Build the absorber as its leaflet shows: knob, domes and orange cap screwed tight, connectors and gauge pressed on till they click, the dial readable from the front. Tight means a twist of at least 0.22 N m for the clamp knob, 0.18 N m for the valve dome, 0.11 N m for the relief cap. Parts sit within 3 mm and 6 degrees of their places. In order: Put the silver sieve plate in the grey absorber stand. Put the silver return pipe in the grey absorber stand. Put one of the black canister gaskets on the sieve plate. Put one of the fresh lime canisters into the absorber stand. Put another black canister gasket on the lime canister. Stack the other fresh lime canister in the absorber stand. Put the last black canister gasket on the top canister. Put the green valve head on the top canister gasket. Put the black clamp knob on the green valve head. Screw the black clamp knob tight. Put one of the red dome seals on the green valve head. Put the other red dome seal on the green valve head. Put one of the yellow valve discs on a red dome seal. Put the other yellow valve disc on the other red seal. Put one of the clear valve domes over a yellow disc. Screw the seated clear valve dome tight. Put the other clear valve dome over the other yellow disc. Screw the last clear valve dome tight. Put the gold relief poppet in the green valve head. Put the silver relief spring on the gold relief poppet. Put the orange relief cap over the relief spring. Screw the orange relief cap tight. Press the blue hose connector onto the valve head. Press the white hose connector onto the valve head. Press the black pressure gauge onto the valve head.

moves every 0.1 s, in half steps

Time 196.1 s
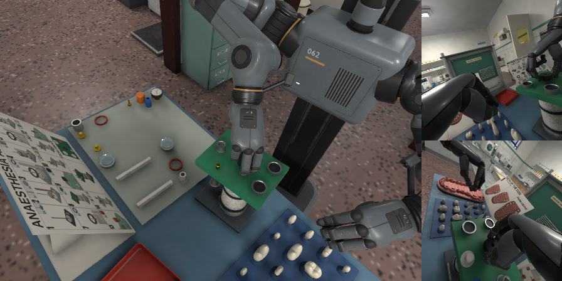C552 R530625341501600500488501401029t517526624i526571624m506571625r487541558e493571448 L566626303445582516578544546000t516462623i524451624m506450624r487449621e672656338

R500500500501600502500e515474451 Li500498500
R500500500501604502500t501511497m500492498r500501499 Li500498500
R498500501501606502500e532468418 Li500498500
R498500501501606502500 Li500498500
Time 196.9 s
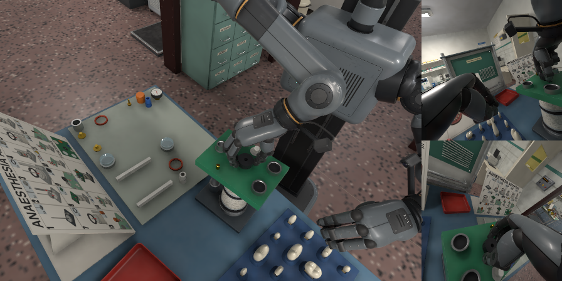C552 R530625340501600499400501503030t517524624i526570624m506570625r486543557e510559417 L566626303445582516577544546000t516462623i524451624m506450624r487449621e672656338

R497500504501558502500t500499500i500502500m500502500e559464466 Li500498500
Ri500503500m500503500 Li500498500
R498500501500502500500t501499500i500504500m500503500e510492498 Li500498500
R497502499500494500500t501494500i501506500m500506500r500500501 Li500498500
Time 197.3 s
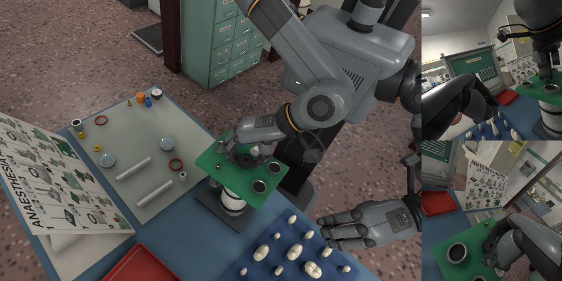C552 R530625341500600500404500529035t517521624i526573624m506572625r487541558e517554413 L566626303445582516578544546000t516462623i524451624m506450624r487449621e672656338

R499500498500458500500t501492499i501506500m500506500r500499505 Li500498500
R501500502500416500500t500492499i500503500r500499505 Li500498500
R502500504499396498500t500497500r500499506 Li500498500
R503498505499394498500r500500505 Li500498500
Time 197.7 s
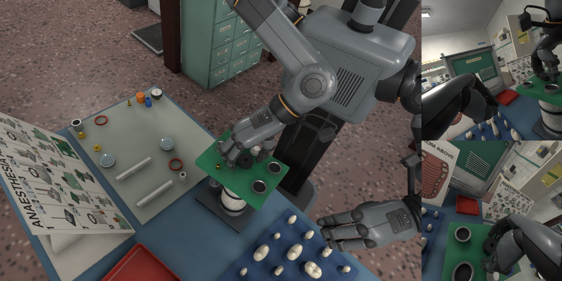C552 R530626341500600500405500469048t517514623i526578624m506578625r487540564e510554422 L566626303445582516578544546000t516462623i524451624m506450624r487449621e672656338

R502498504499394498500 Li500498500
R501500502499394498500r500500502 Li500498500
R500500500499392498500e456536589 Li500498500
R501498502497394499500 Li500498500
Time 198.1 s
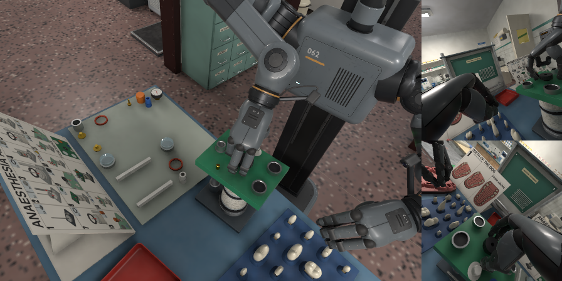C552 R530626341500600501448501415047t517515624i526578624m506578625r487540566e499561441 L566626303445582516578544546000t516462623i524451624m506450624r487449621e672656338

R499498503497402499500 Li500498500
R498498501497408499500e487520537 Li500498500
R499500498499412498500 Li500498500
R499498498499414498500e482538500 Li500498500
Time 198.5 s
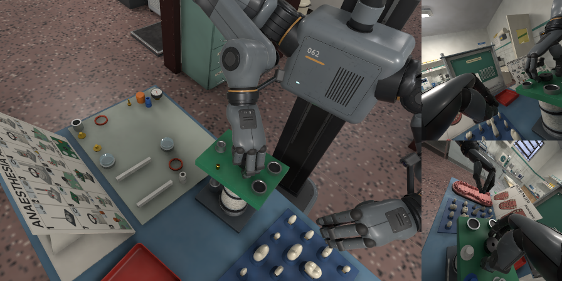C552 R530626341499600501524501403047t517515624i526578624m506578625r487540566e495566449 L566626303445582516578544546000t516462623i524451624m506450624r487449621e672656338

R497498499499414498500e471570481 Li500498500
R496498500499406498500e470586459 Li500498500
R496500500501398497500 Li500498500
R499500498501394497500 Li500498500
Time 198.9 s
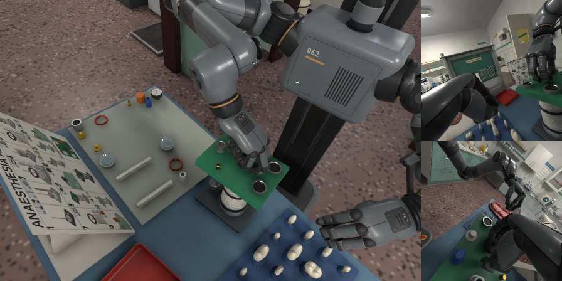C552 R529626341499600500582501443047t517515624i526578624m506578625r487540566e490581441 L566625303445582516578544546000t516462623i524451624m506450624r487449621e672656338

R503498496501392497500t500504500i500498501m500497500 Li500498500
R501498497502392499500t500505500i500496501m500495500 Li500498500
R499500498502404499500i500496500m500495500e530518409 Li500498500
R500500500502442499500t500505500i499494500m500495500 Li500498500
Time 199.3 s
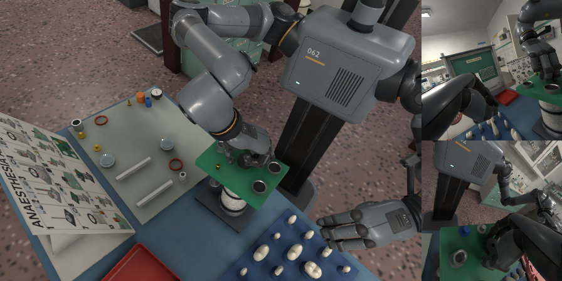C552 R529626341500600499600500507039t517519624i526575625m506574625r487540566e494588422 L566626303445582516578544546000t516462623i524451624m506450624r487449621e672656338

Rt500504500i499494500m500495500 Li500498500
Rt499504500m500495500 Li500498500
R501500502500500500500t499504500i499494500m500499500 Li500498500
Rt500505500i499493500 Li500498500
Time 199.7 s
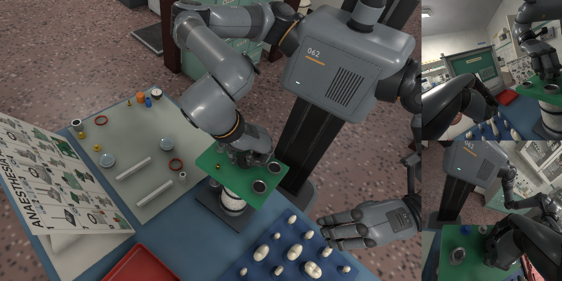C552 R530626341500600500599500515030t517523624i525569625m506571625r487540566e495589419 L566625303445582516577544546000t516462623i524451624m506450624r487449621e672656338

R498500501500510500500t500501499i500498499m500498499 Li500498500
R498500501501548502500t500505499i500496499m500495499r500500499 Li500498500
R498500501501586502500t501510498i500494498m500493498r500500497e475482578 Li500498500
R499500503500604500500t501514497i499492498m500492498 Li500498500
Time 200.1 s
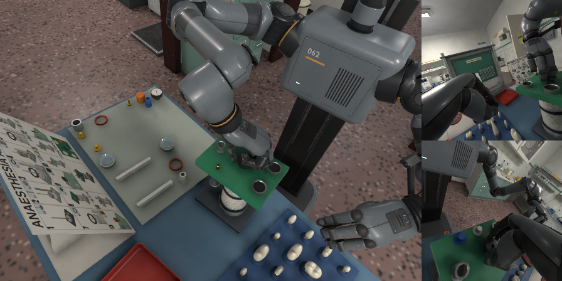C552 R530626341499600500596501472029t516525623i525569625m506570625r487540565e492587428 L566626303445582516578544546000t516462623i524451624m506450624r487449621e672656338

R499500503499608498500r500500497 Li500498500
R498500501499606498500t502512497r500500497e495458584 Li500498500
R498500501498602501500e508444569 Li500498500
R498500501498596501500r500500497 Li500498500
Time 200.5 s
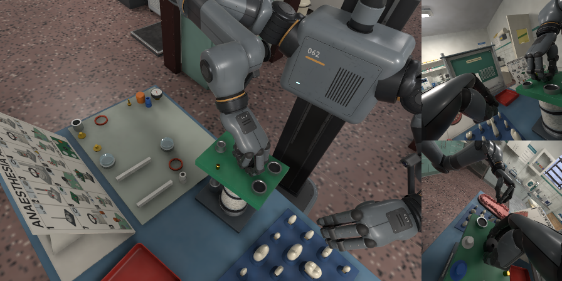C552 R530626341499600501549501413028t517526623i526569625m506570625r487540561e491578445 L566626303445582516577544546000t516462623i524451624m506450624r487449621e672656338

R499500503499592498500t501511498i499491498r500500497 Li500498500
R499500503499590498500 Li500498500
R499500503500594500500r500501498e510474489 Li500498500
R499500503501600502500 Li500498500
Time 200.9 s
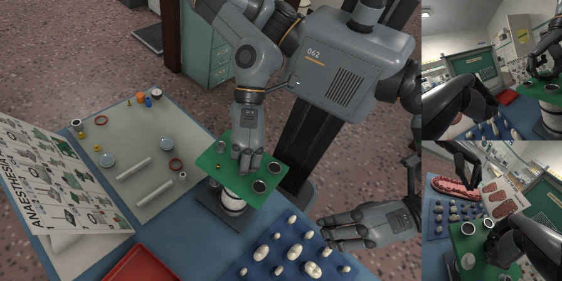C552 R530626341501600501482501402028t517526624i526569625m506571625r487541558e493572447 L566626303445582516577544546000t516462623i524451624m506450624r487449621e672656338

R498500501501604502500 Li500498500
R498500501501606502500r500501498e523472427 Li500498500
R496500502501606502500 Li500498500
R497500504501608502500e547464412 Li500498500
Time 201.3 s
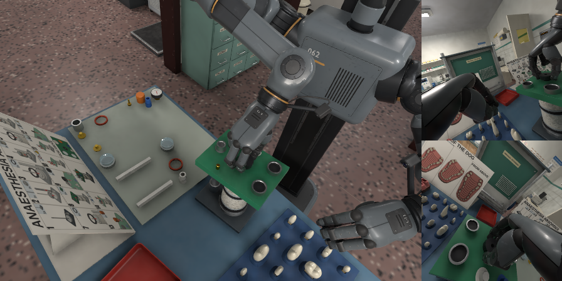C552 R530626340501600500417501444028t517525624i526569625m506570625r487542556e497567433 L566626303445582516578544546000t516462623i524451624m506450624r487449621e672656338

R497500504501608502500e557462414 Li500498500
R497500504502606504500t500506499i500495499m500496499 Li500498500
R497500504504606503500t500501500i500499500m500499500e561480423 Li500498500
R497500504503586501500t500499500i500501500m500501500 Li500498500
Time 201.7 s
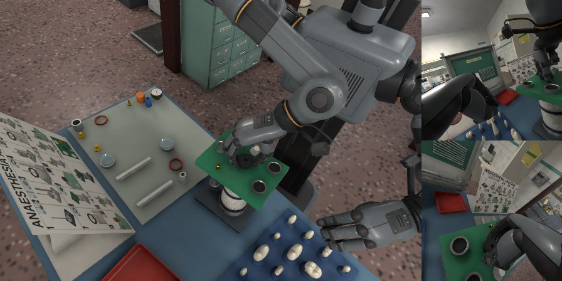C552 R530625340501600500401501510029t518523624i525568625m506569625r487542556e510561415 L566626303445582516578544546000t516462623i524451624m506450624r487449621e672656338

R500500504501542502500i500503500m500502500 Li500498500
Rt500499500i500503500m500503500 Li500498500
R499502503500502500500t500498500i500503500m500504500 Li500498500
R498502501500482500500t500493500i501507500m500508500r500499504 Li500498500
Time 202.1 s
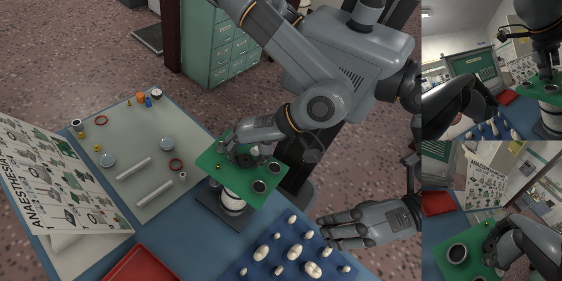C552 R530626341500600500404500530035t518521624i526572625m506572625r487542556e513560411 L566625303445582516578544546000t516462623i524451624m506450624r487449621e672656338

R500502500500440500500t499492499i501507500r500498506 Li500498500
R503500501499406498500r500498506e457498564 Li500498500
R502498504499396498500t499498500r500499506 Li500498500
R500496504498394501500r500500505 Li500498500
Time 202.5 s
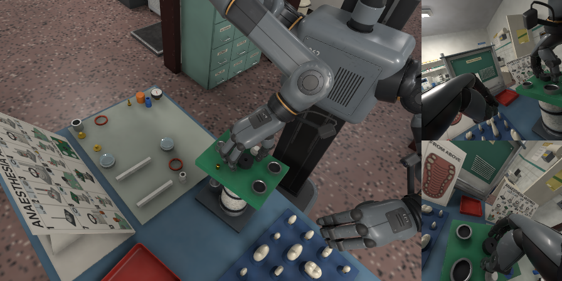C552 R530626341500600500408500462049t517514624i526579625m506579625r487540564e505561423 L566625303445582516578544546000t516462623i524451624m506450624r487449621e672656338

R501498502498392501500t500501500e451524594 Li500498500
R503500501499392498500 Li500498500
R501500502499394498500 Li500498500
R499498503499396498500e477528573 Li500498500
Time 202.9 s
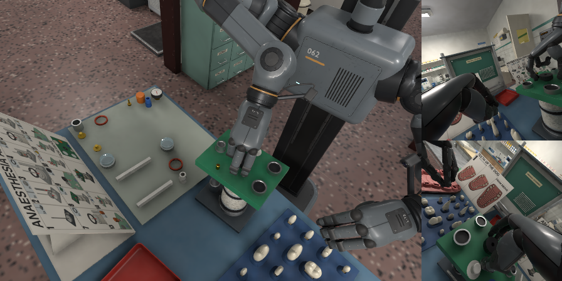C552 R530626341500600501463501407048t517515623i526579625m506579625r487540566e495567441 L566626303445582516578544546000t516462623i524451624m506450624r487449621e672656338

R499498503497402499500 Li500498500
R497496499496406497500 Li500498500
R496498497499410498500 Li500498500
R498498496499412498500e484538490 Li500498500
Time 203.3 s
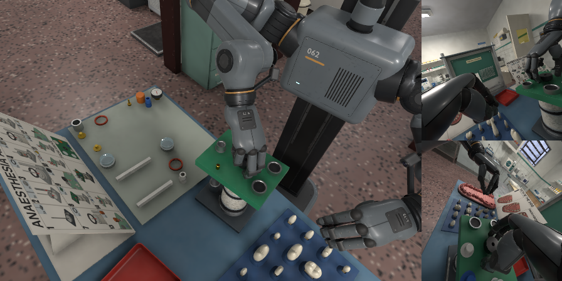C552 R530626341499600501532501405048t517515623i526579625m506579625r487540566e493572449 L566625303445582516578544546000t516462623i524451624m506450624r487449621e672656338

R499498498499408498500e478568466 Li500498500
R496498500499400498500 Li500498500
R496498500499396498500 Li500498500
R501498497501394497500t500501500i500498500m500498500 Li500498500
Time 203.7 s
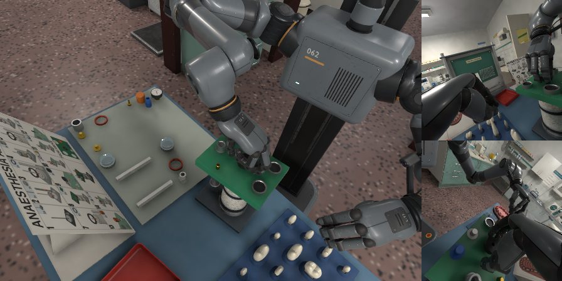C552 R529626341499600499583500444048t517515623i526579625m506579625r487540566e490584439 L566626303445582516578544546000t516462623i524451624m506450624r487449621e672656338

R503500496502394499500t500505500i499494500m500494500 Li500498500
R501500497502396499500e529520402 Li500498500
R499498498502424499500t500505500i499494500m500494500 Li500498500
R500498500500468500500t500504500i499493500m500494500 Li500498500
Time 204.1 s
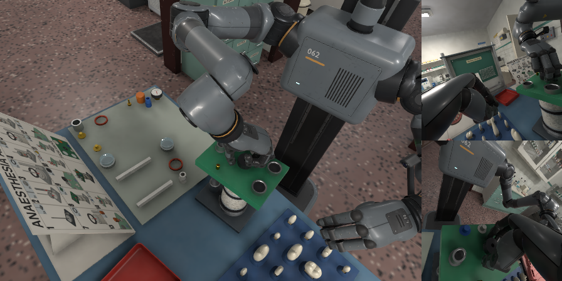C552 R529626341500600500599500511037t517519624i526573625m506573625r487540566e494589420 L566626303445582516578544546000t516462623i524451624m506450624r487449621e672656338

Rt500504500i499493500m500494500 Li500498500
Rt500504500i500498499m500494499 Li500498500
Rt500504500m500500499 Li500498500
R497500499502506499500t500501500i500496499m500497499 Li500498500
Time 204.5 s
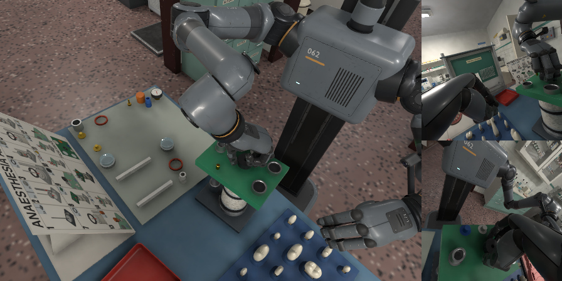C552 R530626341500600500599500514031t517523624i526570625m506570625r487540566e494590420 L566626303445582516577544546000t516462623i524451624m506450624r487449621e672656338

R498500501502540499500t500505499i499492499m500495498r500500499 Li500498500
R499500503501580502500t501510498i499490499m500492498r500500497 Li500498500
R499500503501602502500t501512497i499490498m500492497e475476592 Li500498500
R498500501500606500500r500500497 Li500498500
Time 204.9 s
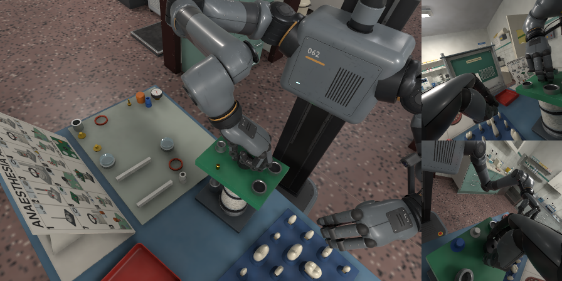C552 R530626341499600501590501456028t516524623i525568625m506569625r487540564e490587432 L566625303445582516577544546000t516462623i524451624m506450624r487449621e672656338

R496500502497606499500r500500497e493458589 Li500498500
R496500502497602499500m500492498 Li500498500
R496500502500598500500r500500497 Li500498500
R496500502500596500500r500500497 Li500498500
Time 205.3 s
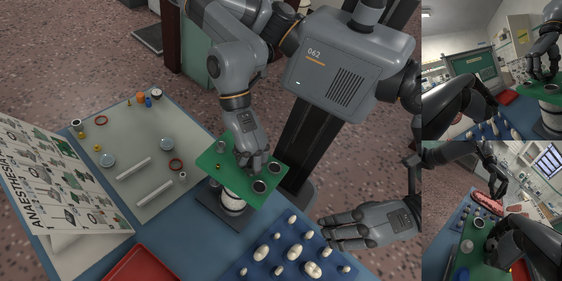C552 R530626341500600501536501407028t517524623i525568625m506570625r487540560e490579447 L567626303445582516577544546000t516462623i524451624m506450624r487449621e672656338

R497500504498594501500 Li500498500
R499500503498594501500r500501498 Li500498500
R499500503500598500500e511478466 Li500498500
R497500504500604500500 Li500498500
